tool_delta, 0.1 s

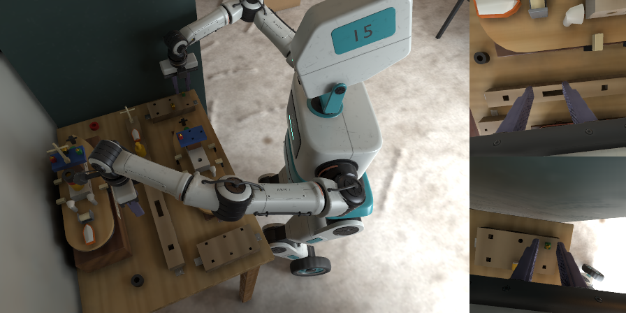R -211 939 932, -7 99 16, 92 0 39, 35. L -292 874 398, 1 100 0, -42 0 91, 56. Base. Camera 1011, 0 84 54, 100 0 0

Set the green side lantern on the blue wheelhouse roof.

R498501515500500500488 L500500500 B500500500
